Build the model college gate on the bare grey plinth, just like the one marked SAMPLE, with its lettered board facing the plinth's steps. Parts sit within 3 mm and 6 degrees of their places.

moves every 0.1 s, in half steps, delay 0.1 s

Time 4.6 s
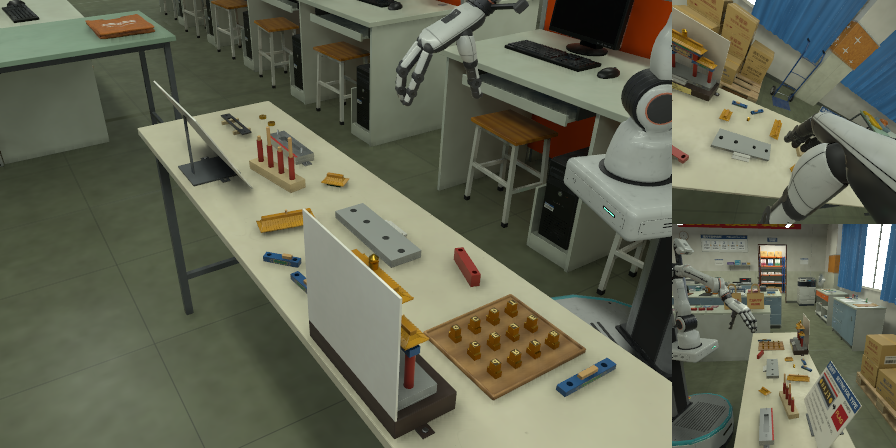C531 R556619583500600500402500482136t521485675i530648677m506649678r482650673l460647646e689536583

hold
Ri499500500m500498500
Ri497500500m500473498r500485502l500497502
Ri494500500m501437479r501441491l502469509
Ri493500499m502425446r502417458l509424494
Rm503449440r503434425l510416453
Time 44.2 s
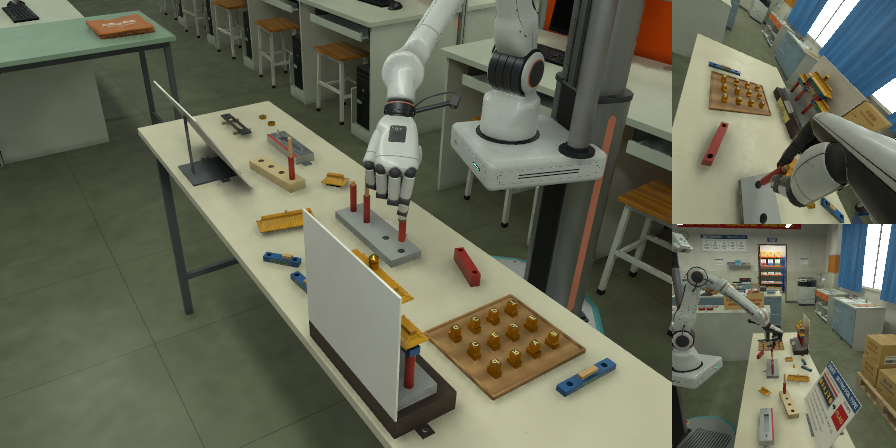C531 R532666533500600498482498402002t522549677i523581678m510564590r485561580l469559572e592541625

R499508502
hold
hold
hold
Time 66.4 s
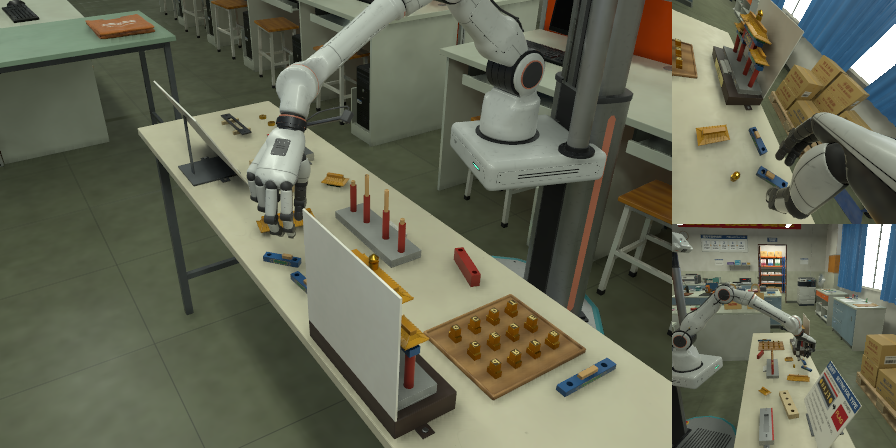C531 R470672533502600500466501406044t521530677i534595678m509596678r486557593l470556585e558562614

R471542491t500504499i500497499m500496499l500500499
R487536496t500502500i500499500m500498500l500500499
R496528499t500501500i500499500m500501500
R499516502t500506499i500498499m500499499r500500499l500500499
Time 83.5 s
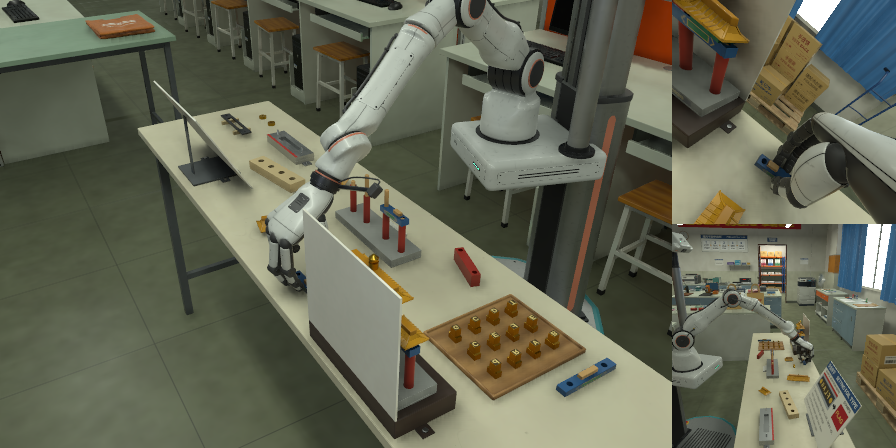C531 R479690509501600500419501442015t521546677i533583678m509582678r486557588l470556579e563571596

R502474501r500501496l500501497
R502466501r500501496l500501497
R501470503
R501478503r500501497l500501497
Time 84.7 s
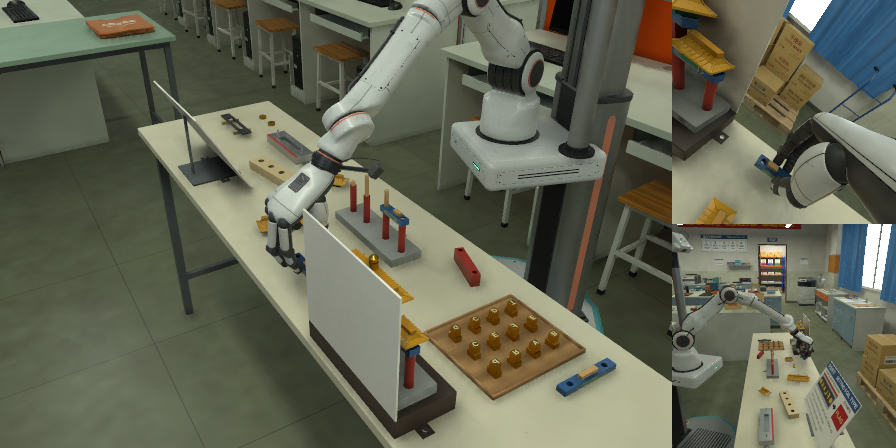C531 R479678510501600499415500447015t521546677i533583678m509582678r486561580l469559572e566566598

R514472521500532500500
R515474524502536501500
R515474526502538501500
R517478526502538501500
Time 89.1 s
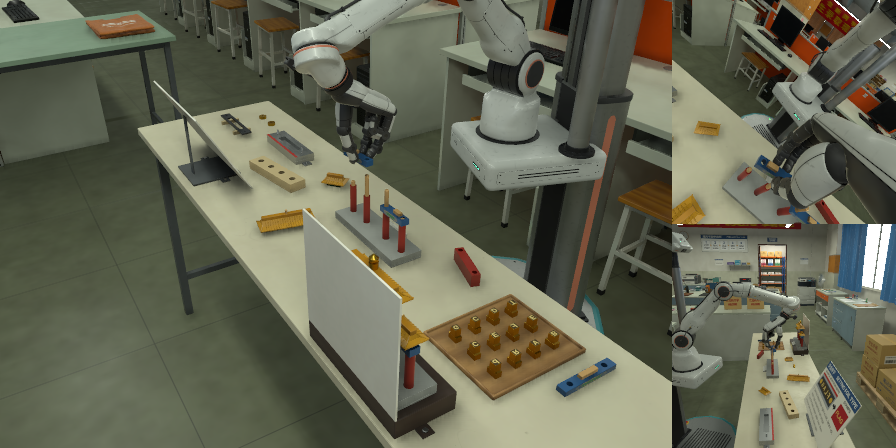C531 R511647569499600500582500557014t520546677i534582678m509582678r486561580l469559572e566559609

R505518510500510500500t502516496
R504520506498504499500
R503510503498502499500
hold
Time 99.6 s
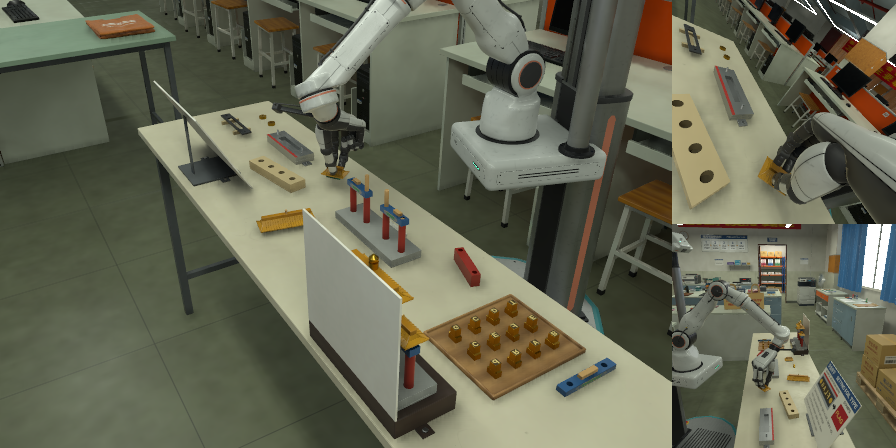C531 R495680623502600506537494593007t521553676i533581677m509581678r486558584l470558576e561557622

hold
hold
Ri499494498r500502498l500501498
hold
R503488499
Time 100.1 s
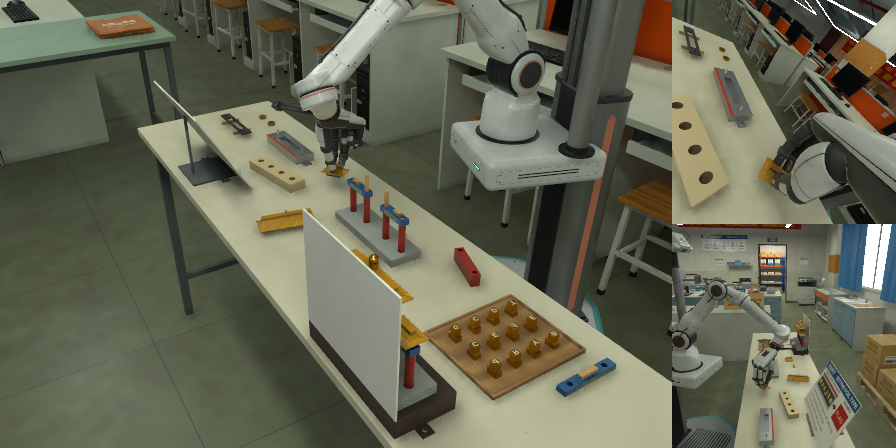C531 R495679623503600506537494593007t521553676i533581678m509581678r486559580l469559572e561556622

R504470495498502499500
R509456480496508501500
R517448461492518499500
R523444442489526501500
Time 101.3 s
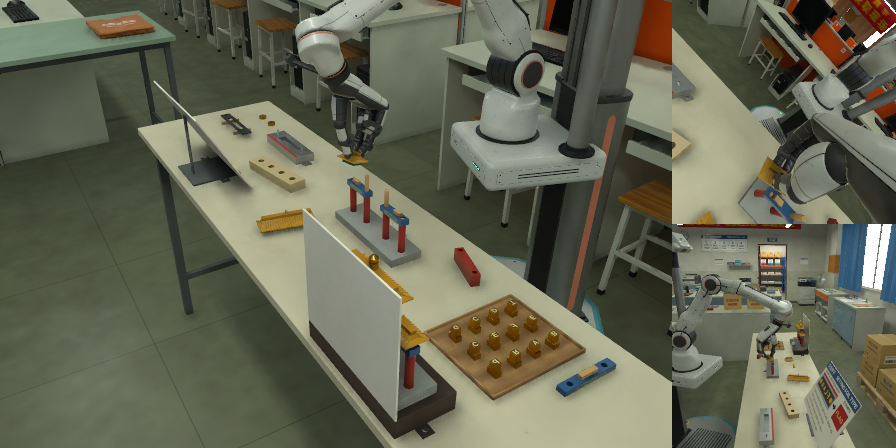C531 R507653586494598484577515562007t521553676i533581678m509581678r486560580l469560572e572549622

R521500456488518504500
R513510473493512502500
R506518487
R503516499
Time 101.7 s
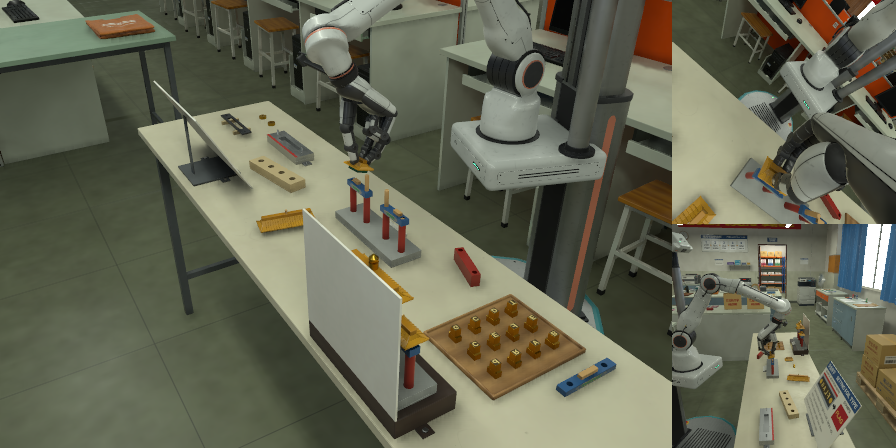C531 R510655577489597480584520551007t521553676i533581678m509581678r486560580l469560572e574549621

R503506503
R501500503497500501500
R501498503
hold
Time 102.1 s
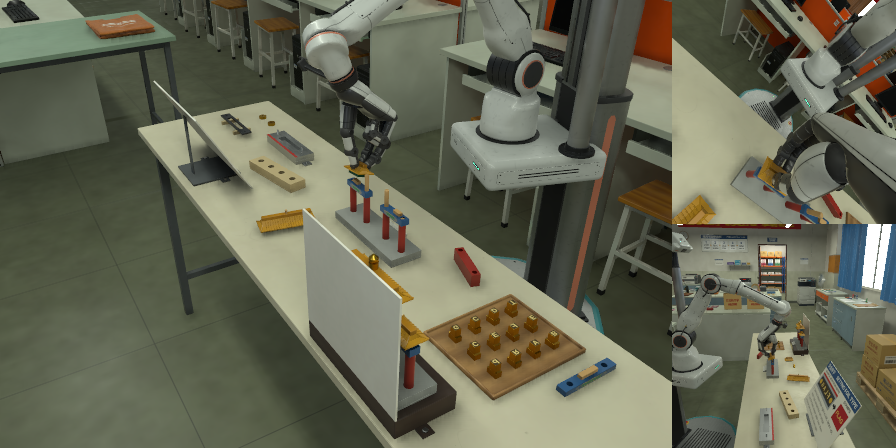C531 R511656577489597479584520551007t521553676i533581678m509581678r486560580l469560572e574549621

R501500503498500499500
R499508502t501514496r499501499
R499510502498502499500
R499508502
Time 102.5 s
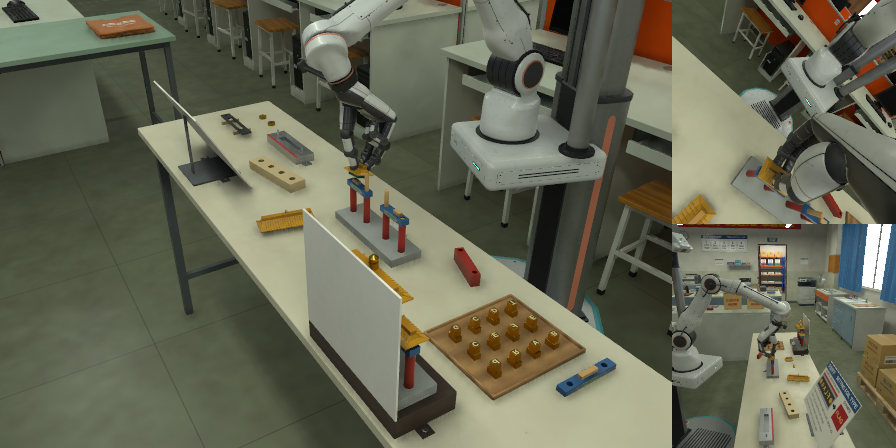C531 R510657577490597478584520550007t521553677i533581678m509581678r486560579l469560572e573549621

R501506503
R501504503
R502502501
hold
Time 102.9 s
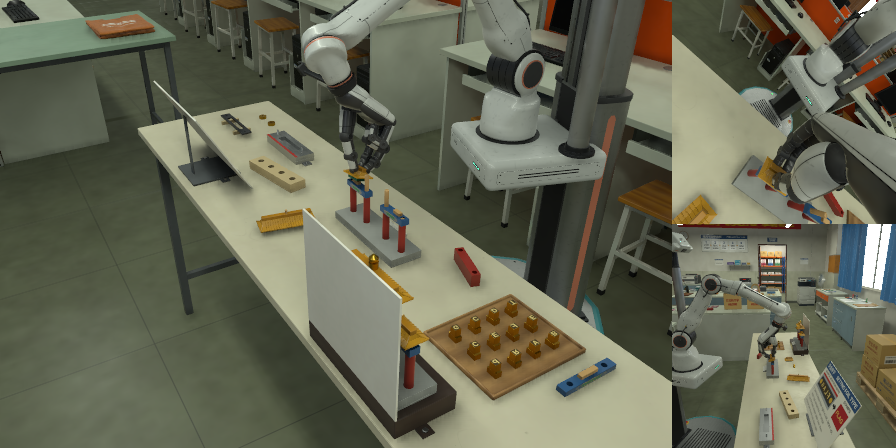C531 R510658577490597478584521550007t521553677i533581678m509581678r485561579l469560572e573549621

R502498501
R501498498
R499498496
R499498496503500499500
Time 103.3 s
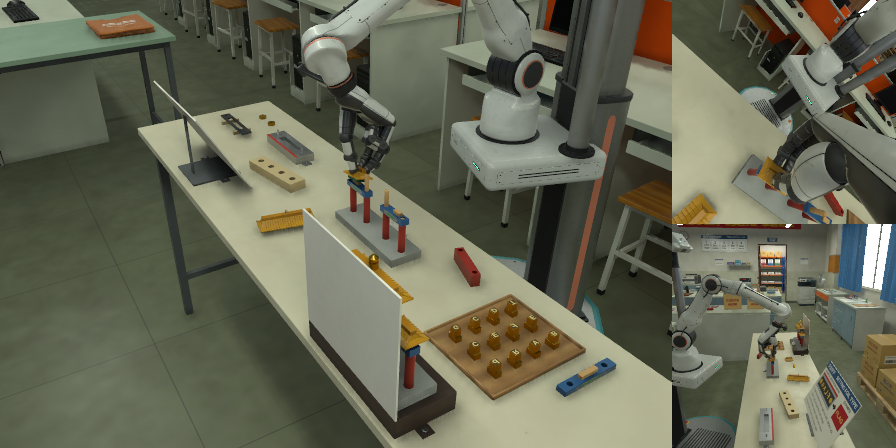C531 R510659576490597478584520550007t521553677i533581678m509581678r485561579l469560572e572550621

R497498495509500492500
R496498492516500489500
R492502491521500486500
R492502491522500484500
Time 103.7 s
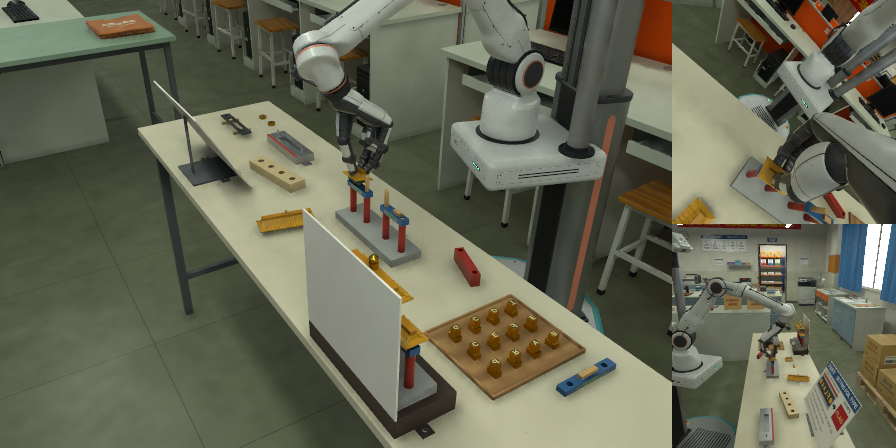C531 R509658575496599486585511551007t521553677i533581678m509581678r485561579l469560572e568553617

R494504494520500485500
R497504495516500489500
R499504497511500493500
hold
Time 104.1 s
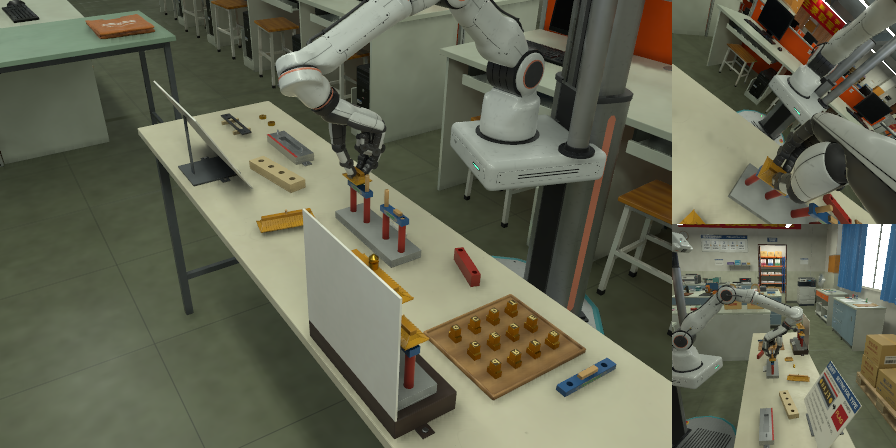C531 R509659574506600500585495552007t521552677i533581678m509581678r485561579l469560572e560564609

hold
hold
R503502503
R504506506
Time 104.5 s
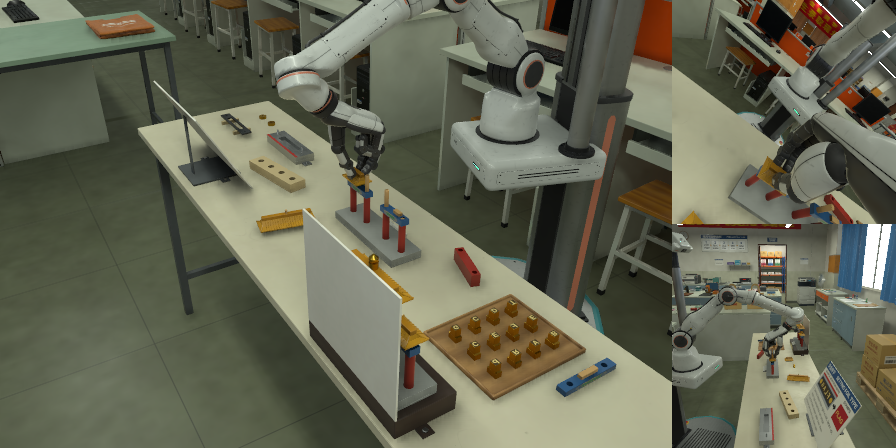C531 R509660574507600501585494552007t521552677i533581678m509581678r485561579l469560572e559565608

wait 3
Rt500507498i500497499m500496498
Rt500501500i500500501m500499500
Rt500499500i500501500m500501500
Rt500498500i500502500m500502500
Rt500498500m500503500
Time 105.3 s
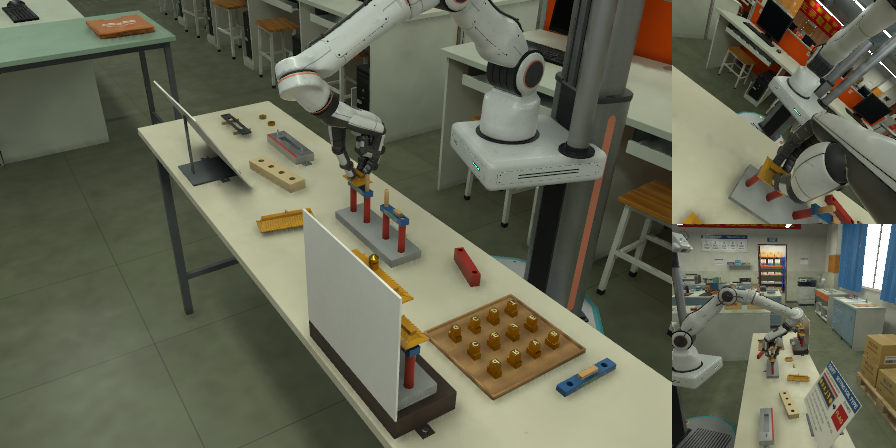C531 R509660574507600501585494552009t521551677i533582678m509582678r485561579l469560572e559565608

Rt500497500i500503500m500503500
Rt500490500i500508500m500508500r500498505l501498505
Rt500488499i500509500m500509500l500498504
Ri500505500r500498509l501497508
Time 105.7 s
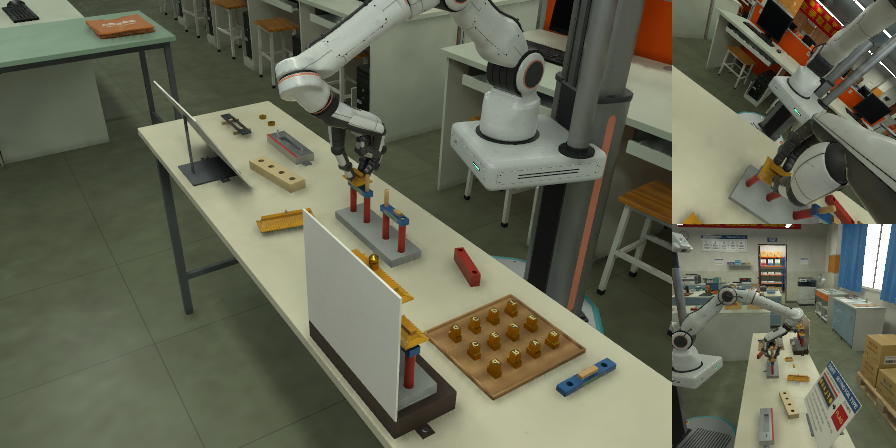C531 R509661574507600501585494552019t521546677i533587678m509587678r485560580l469559573e559565608

Rt500498500i500502500m500502500l501499505
Rr500500503l501500504
Rt500502500r500500503l500500502
R501486503r500500503l500500502
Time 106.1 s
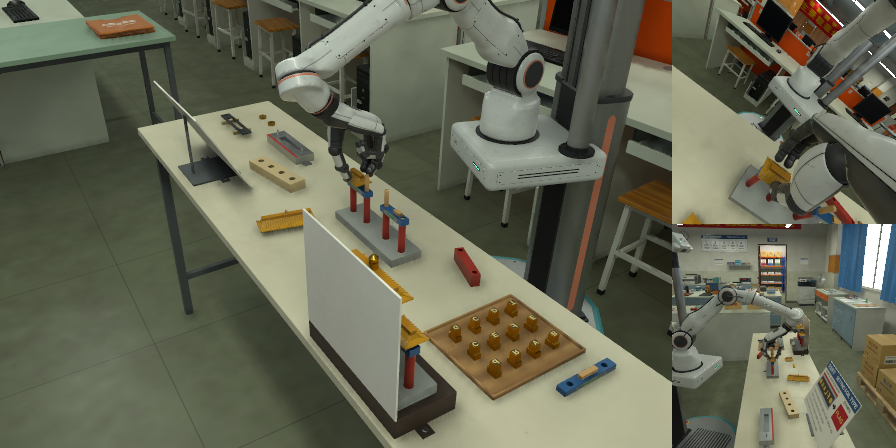C531 R509661574507600501585494552032t521539677i534592678m509593678r486558589l469556580e559565608

R501466503t500501500r500500503l500500502
R502450494500494500500r500500502l501500502
R501446479500484500500r500499502
R501456465502474501500l501499501
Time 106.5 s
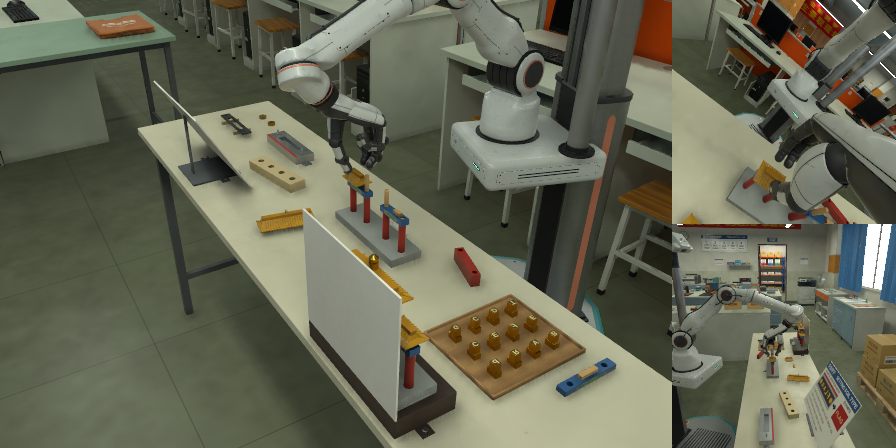C531 R509654574507600501584494553031t521540676i534593678m509593678r486558592l469556583e560563609

R502478456502468501500
R502496450502464501500
R500502449502462501500
R500506449500462500500
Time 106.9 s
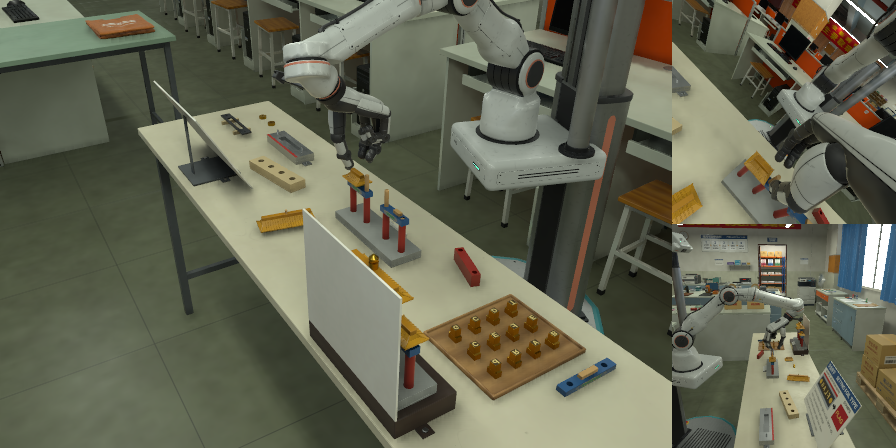C531 R509648564506600503570494571031t521540676i534593678m509593678r486557594l470555584e562567602

R502508450499462502500
R502510450499462502500
R500510449499462502500
R500514449499462502500
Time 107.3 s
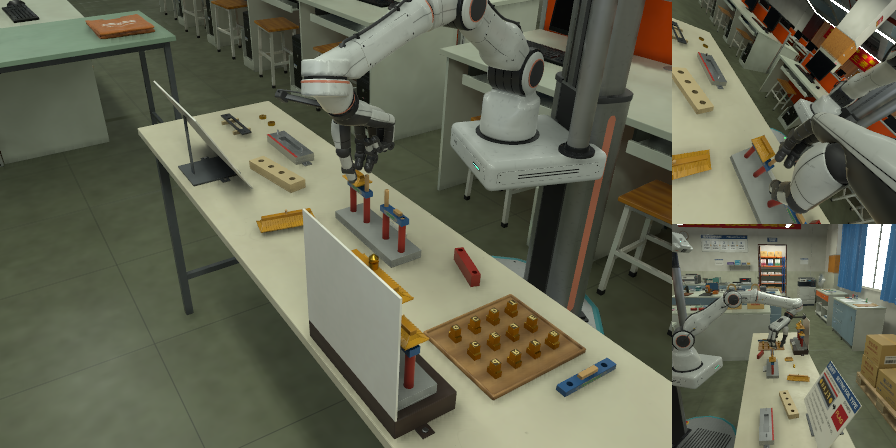C531 R508650553505600505546493588031t521540676i534593678m509593678r486557594l470555584e564573593

R502514450499464502500
R502516450499464502500
R500516449499462502500
R500518448497462501500
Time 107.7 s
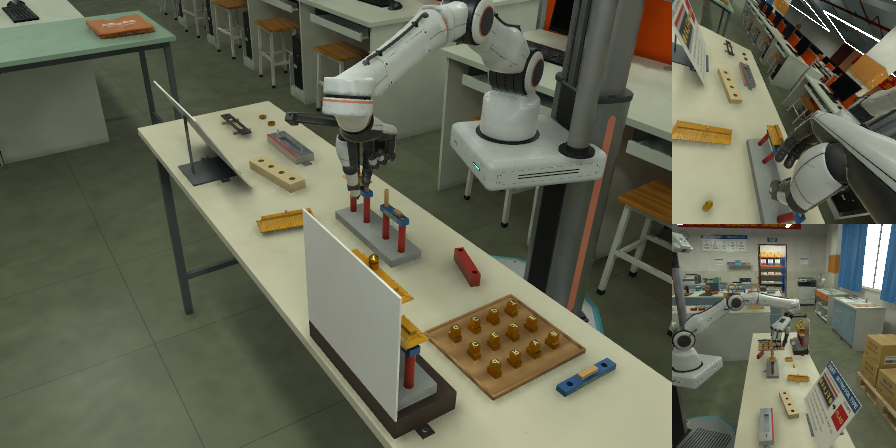C531 R508654542504600507520493598031t521540676i534593678m509593678r486557594l470555584e567578586

R500520449497462503500
R500522449497462503500
R502524450497462503500
R500528449497462503500
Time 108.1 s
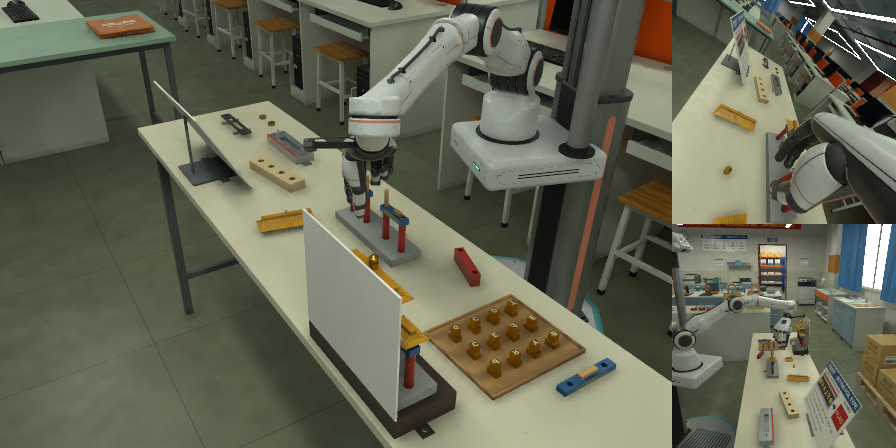C531 R508659531502600507491493599031t521540676i534593678m509593678r486557594l470555584e570583580

R500530449497462501500
R501534452497464501500
R502538456497466503500
R501542465497472503500
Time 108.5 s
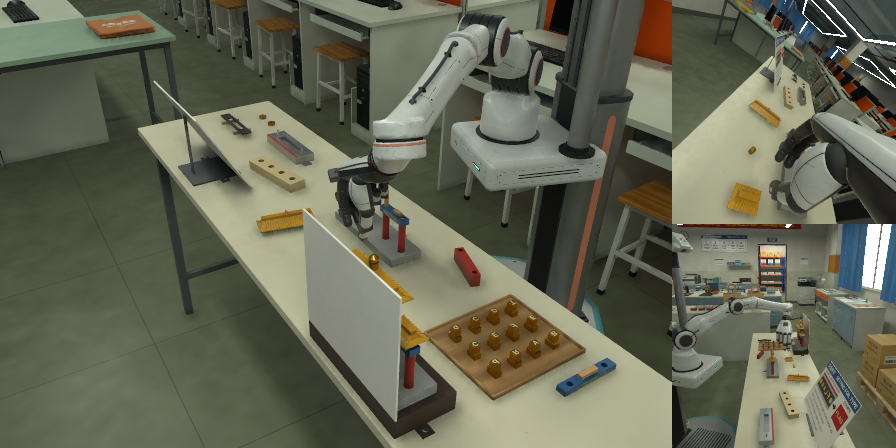C531 R508666519500600507463493593031t521540676i534593678m509593678r486557594l470555584e574587576

R502546475497482503500
R501542485497490501500
R501532496
R499518502
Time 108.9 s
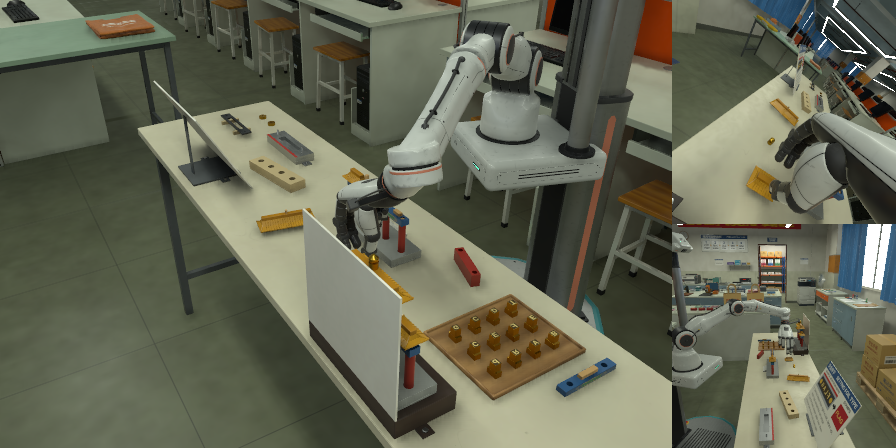C531 R508677513498600507449493586031t521540676i534593678m509593678r486557594l470555584e576591573

R501506503497500501500
hold
hold
hold
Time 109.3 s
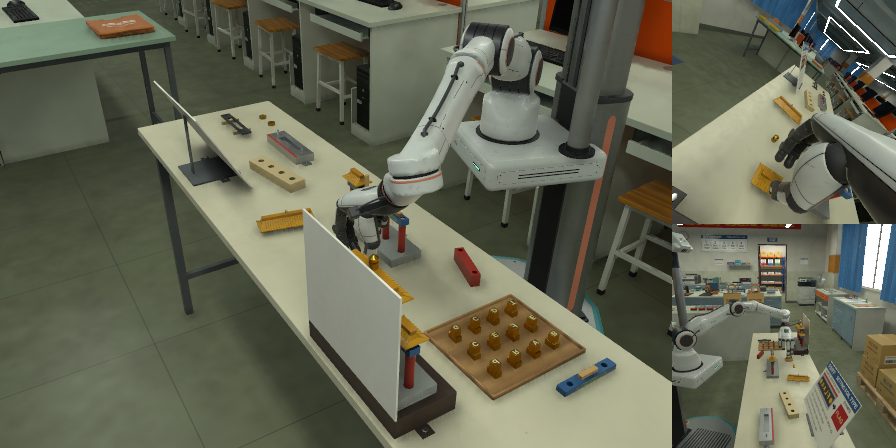C531 R508679513497600506449494586031t521540676i534593678m509593678r486557594l470555584e576590573

R499514502
R500532500
R500534500
R501524503
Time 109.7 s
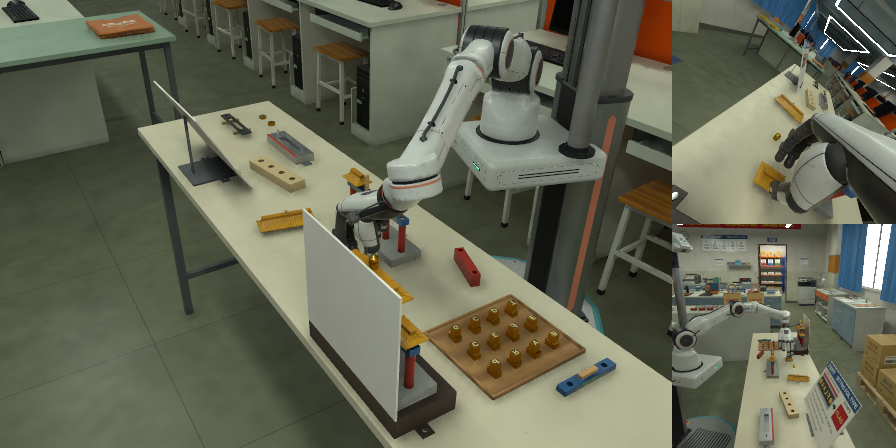C531 R507683513497600506449494586031t521540676i534593678m509593678r486557594l470555584e575592572

R501510503
hold
hold
hold
Rt500505500i500495500m500494500
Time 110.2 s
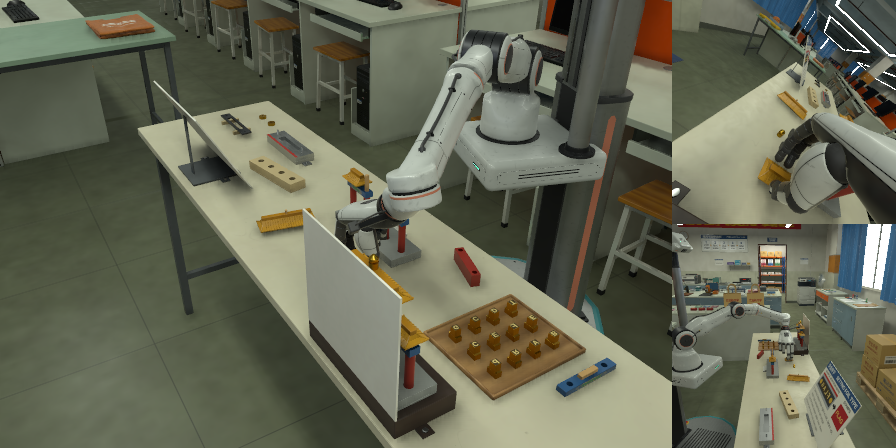C531 R507686513497600506449494586031t521540676i534593678m509593678r486557594l470555584e575594572

hold
Rt500504500i500495500m500494500
Rt500504500i500495500m500494500
Rt500504500i500495500m500494500
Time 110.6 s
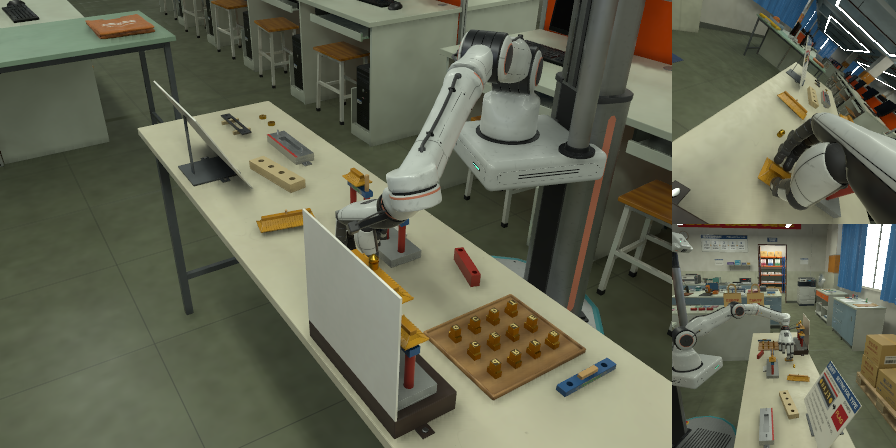C531 R507686513497600506449494586018t521546677i534586678m509585678r486557594l470555584e575594572

Rt500504500i500495500m500494500
Rt500504500i500495500m500494500
Rt500504500i500495500m500494500
Rt500499500i500495500m500499499
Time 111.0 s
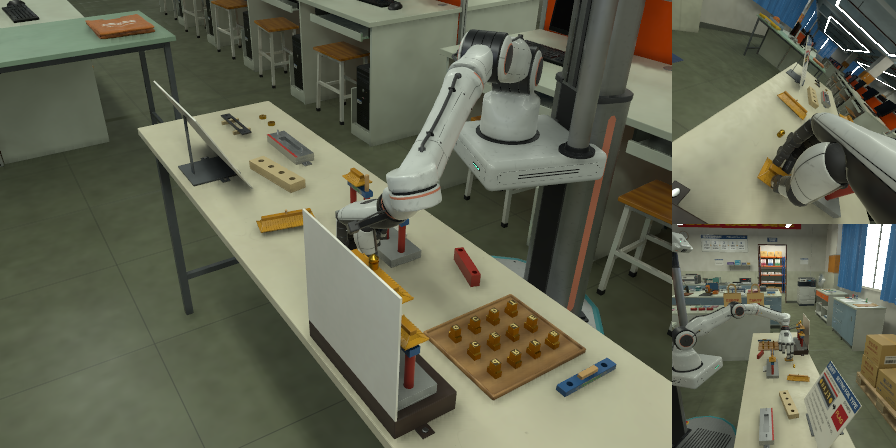C531 R507686513497600506449494586009t522549677i534580678m509579679r486557594l470555584e575594572

Rt500504499i500498499m500497498
Rt501511497i499497498m499495497r500501497l500500498
Rt501517495i499495498m499492497r500500496l501500496
R501492503t501517495i498494498r500500496l501501496
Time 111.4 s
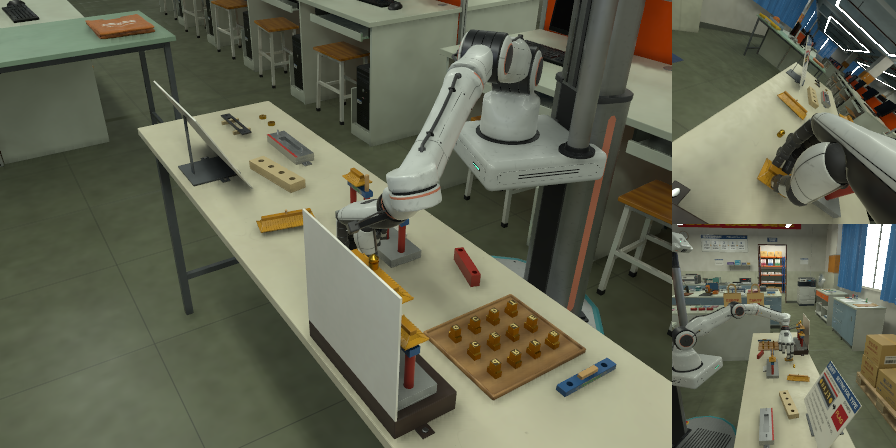C531 R507686513497600506449494586008t522550677i534579678m509579678r486557591l470555582e575594572

R501484503m499491496r500500496l501501496
R501474503r500500496l501501496
R501468503r500501496
R501470503r500501496l500501497
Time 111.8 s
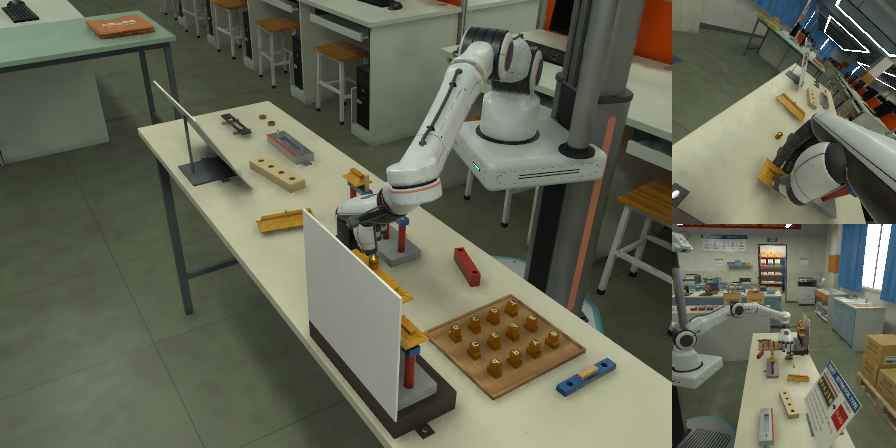C531 R507683513497600506449494586007t521550677i533579678m508578679r486557586l470557578e575592572

R501478503
R501486503r500501496l500501497
hold
hold
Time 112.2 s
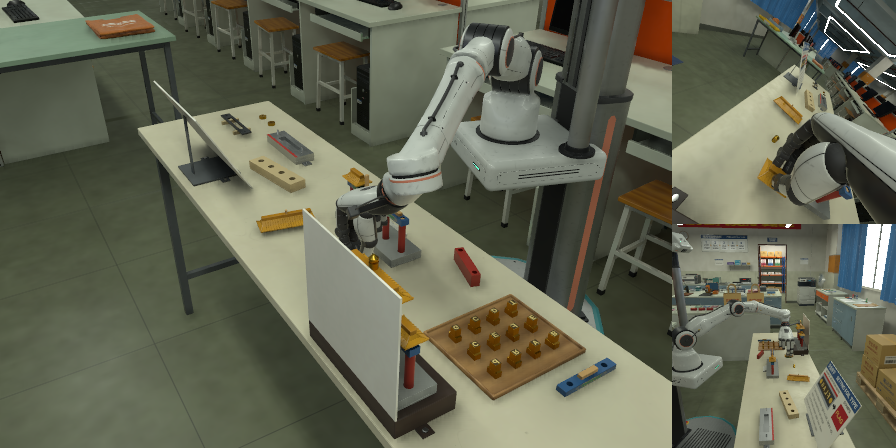C531 R507679513497600506449494586007t521550677i533579678m508578679r486558582l470558574e576591573

Rr499502498l500501499
hold
R503488503500498500500
R504468506498494499500
R506452508498488499500
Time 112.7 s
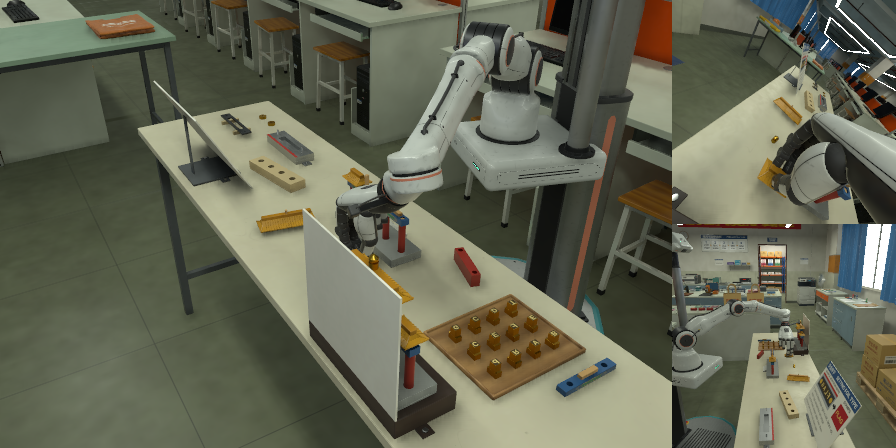C531 R508676513497600505447494585007t521550677i533579678m508578679r486560580l469559573e576588574

R510448514497478497500
R515456518497470495500
R517458520497466495500
R517462520498466493500
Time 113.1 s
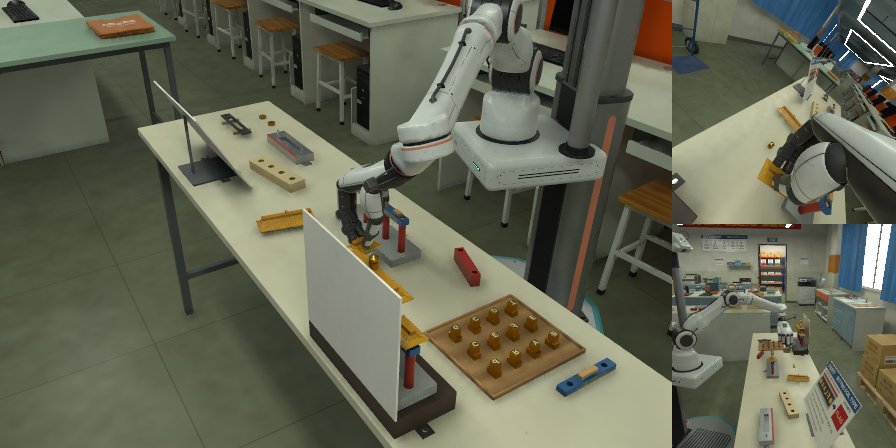C531 R510667516500600503430498572007t521550677i533579678m508578679r486560580l469559573e581571582

R517464518498464493500
R517468518500464494500
R517472520500466494500
R517474520499466496500
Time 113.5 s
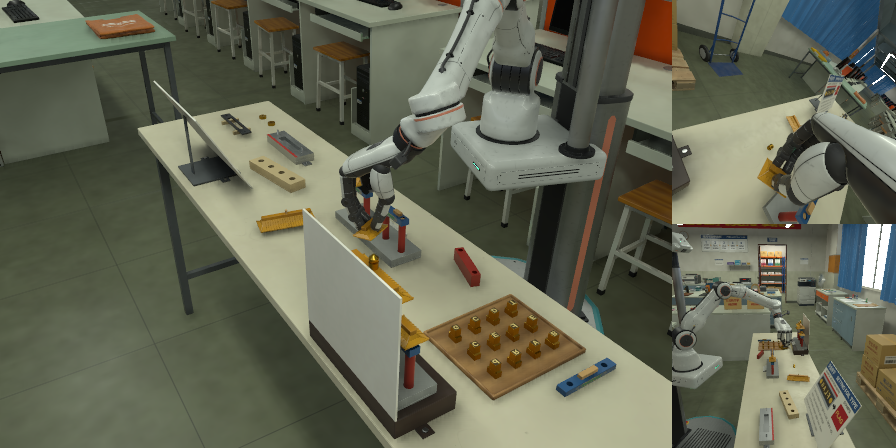C531 R514660520505600503413503549007t521550677i533579678m508578679r486560580l469559573e586559593

R517474518500464494500
R517474518500464494500
R515476520500466494500
R515478518500464494500
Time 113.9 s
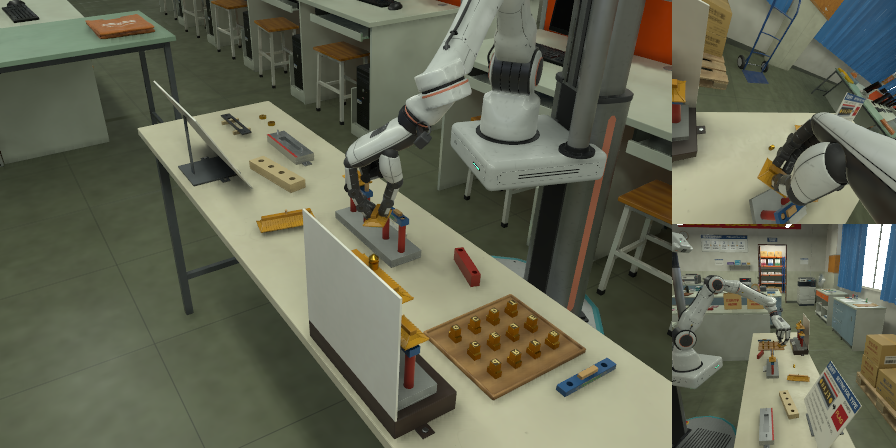C531 R517656523508600505404506527007t521550677i533579678m508578679r486560580l469559573e589552600

R517480518500464494500
R517482518502466494500
R515482518502466494500
R515484518502464494500
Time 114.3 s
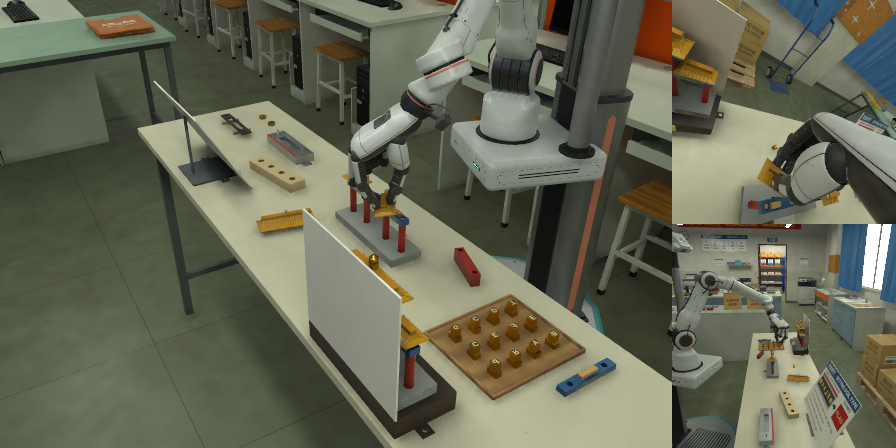C531 R521652527511599508401511500007t521550677i533579678m508578679r486560580l469559573e593546609

R517486518502464494500
R518488516502466494500
R518490516504464493500
R515494518504466495500t500515495i499493497r500502499
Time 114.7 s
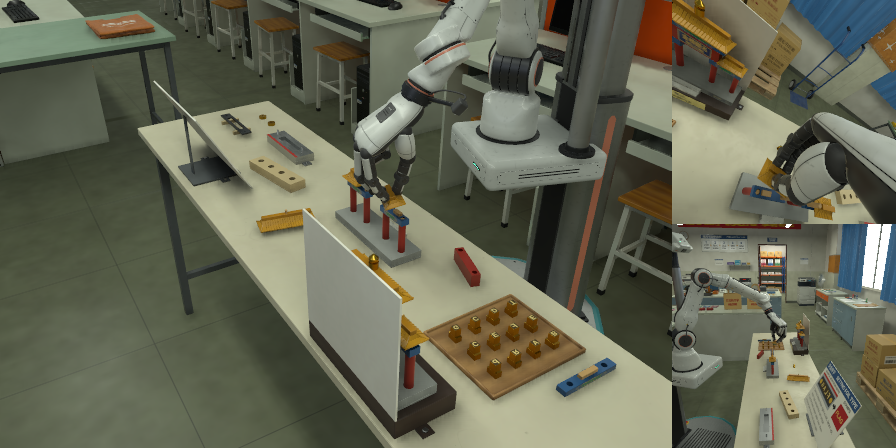C531 R525650531512598515406516470007t521550677i533579678m508578679r486560580l469559573e596542618

R514500515503470497500
R513508513503474497500
R511516510501480496500
R508522509501488496500
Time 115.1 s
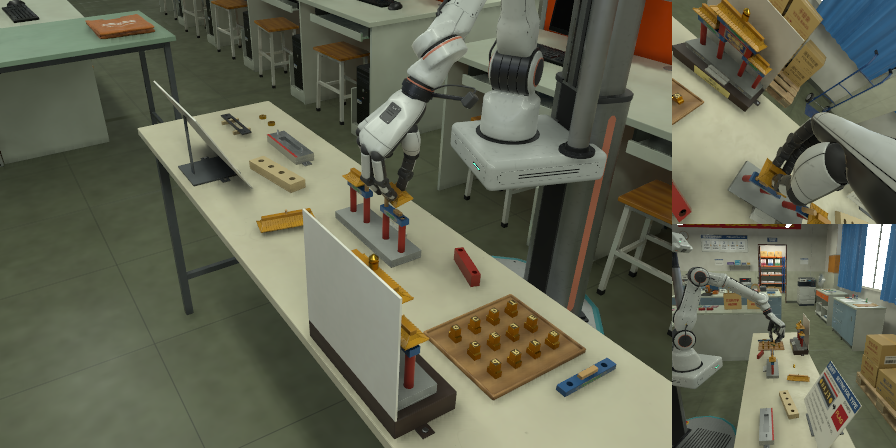C531 R527651533511597520414519453007t521550677i533579678m508578679r486561579l469559573e597541621

R503524505501494498500
R501518503
hold
hold
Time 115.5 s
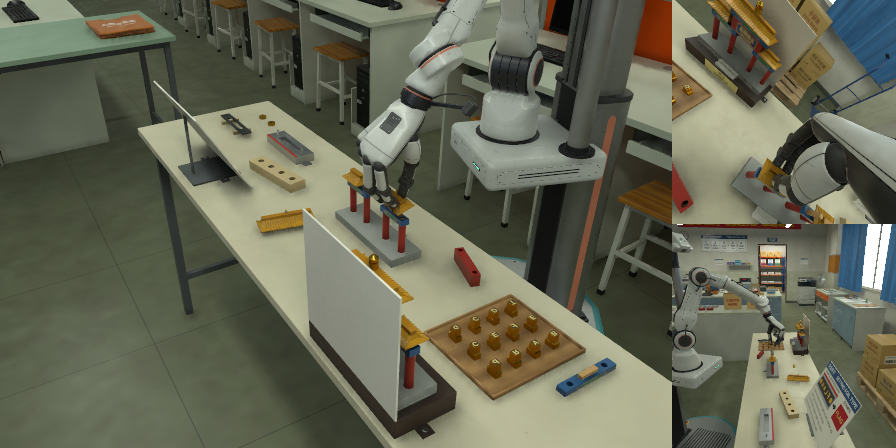C531 R528656534511597521416521449007t521550677i533579678m508578679r486561579l469559573e596541620

hold
hold
R499506502
R499512502499500502500
R499510502
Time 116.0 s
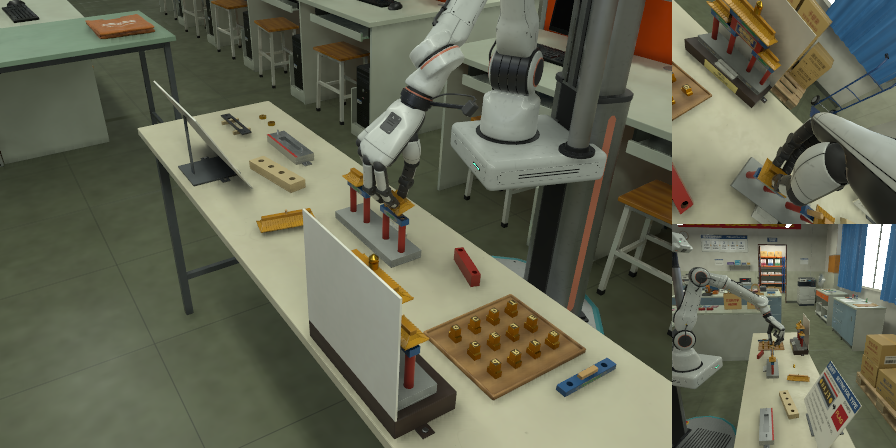C531 R528657534511597521416520449007t521550677i533579678m508578679r486561579l469559573e596541620

R501506503
R501504503
R499502502
R499500502
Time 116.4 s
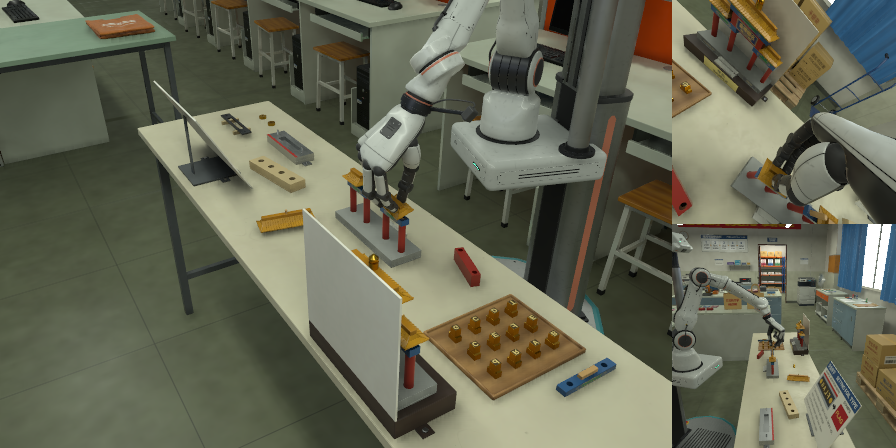C531 R528658534510597521416520449007t521550677i533579678m508578679r486561579l469559573e596541619

R501500503
R503500505
R502498507
R504498508497500501500
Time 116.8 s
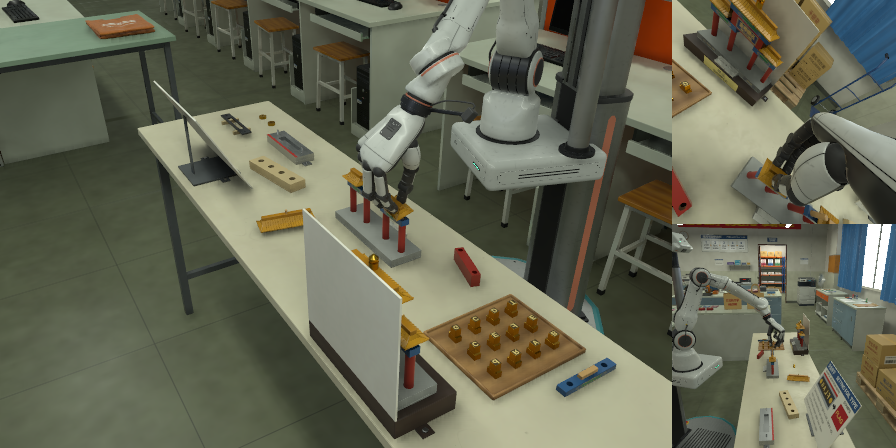C531 R528659534510597521416520449007t521550677i533579678m508578679r486561579l469559573e596541619

R505498510494502504500
R506498513486502510500
R506498513480500515500
R508498513478500516500
